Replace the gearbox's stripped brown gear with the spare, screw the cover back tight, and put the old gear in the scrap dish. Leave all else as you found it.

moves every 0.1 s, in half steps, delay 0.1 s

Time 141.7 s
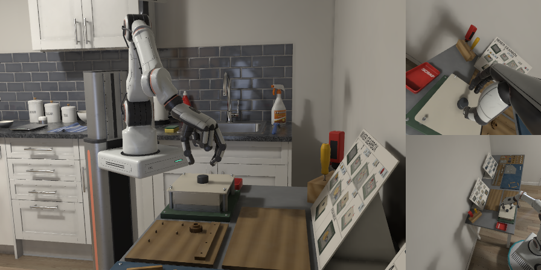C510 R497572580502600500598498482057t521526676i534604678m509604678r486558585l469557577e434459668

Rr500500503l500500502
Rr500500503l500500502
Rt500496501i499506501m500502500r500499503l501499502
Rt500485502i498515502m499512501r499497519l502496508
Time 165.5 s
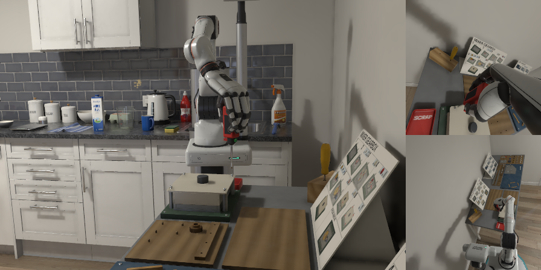C510 R523548597499600502574502433036t521538676i529594678m506596678r482589673l462622656e503457714

R501506506
R500512504
R500516502
R500516502
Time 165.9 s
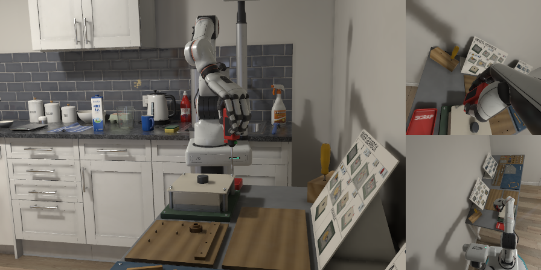C510 R523550597499600502574502433036t521538676i529594678m506596678r482589673l462622656e503457714

R500516502
R498516502
R498516502
R498522504
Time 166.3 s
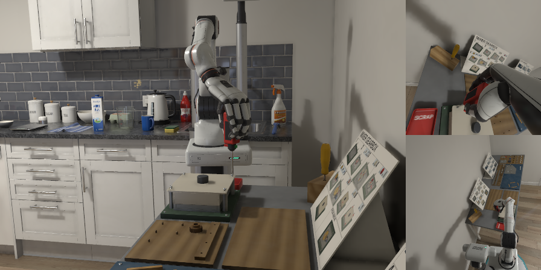C510 R523553597499600501574501433036t521538676i529594678m506596678r482589673l462622656e503457713

R498524502
R498522502t504538486i500476492m500489496
hold
hold
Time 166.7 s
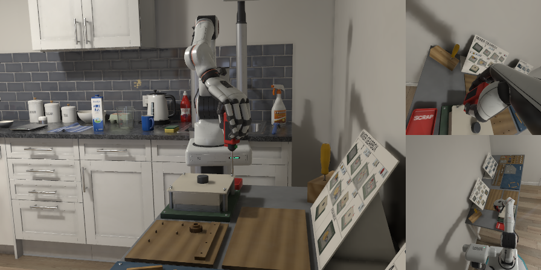C510 R523554597499600501574501433035t522539676i530595678m506597678r482589673l462622656e503457713

hold
R498520504
R498518504
hold
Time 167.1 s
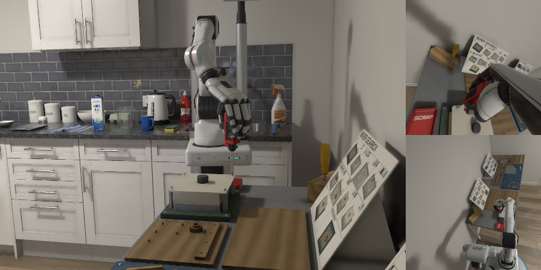C510 R523554597499600501574501433035t522539675i530595678m506597678r482589673l462622656e503457713

hold
hold
hold
hold
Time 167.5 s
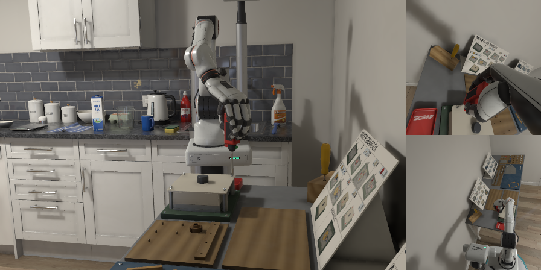C510 R523554597499600501574501433035t522539675i530595678m506597678r482589673l462622656e503457713

R498518502
hold
hold
R498518504
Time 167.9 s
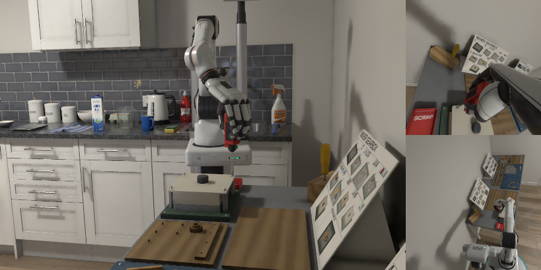C510 R523554597499600501574501433035t522539675i530595678m506597678r482589673l462622656e503457713

hold
hold
R498518502
hold
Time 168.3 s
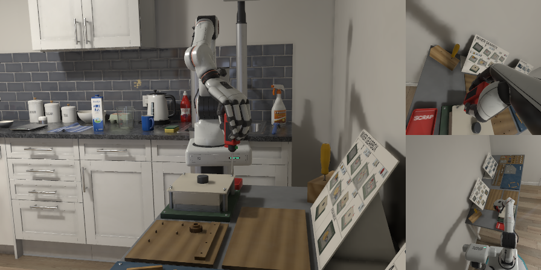C510 R523554597500600501574501433035t522539675i530595678m506597678r482589673l462622656e503457713

R498518504
R498518504
hold
hold
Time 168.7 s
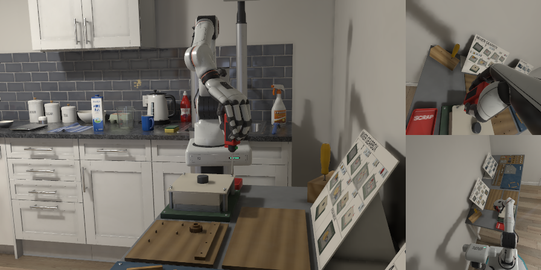C510 R523555597499600501574501433036t520540675i531595678m506598678r482589673l462622656e503457713

hold
hold
Rt509537488i498476493m500485496
hold
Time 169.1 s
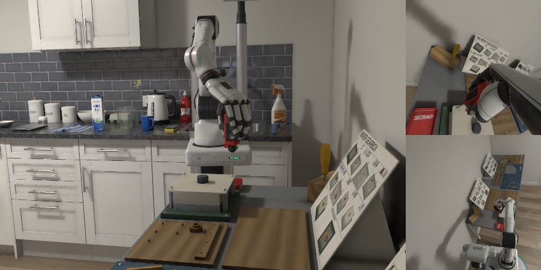C510 R523555597499600501575501433036t516540675i531594678m506599678r482589673l462622656e503457713

Rt512537487i498477493
Rt510537488m500485496
hold
hold
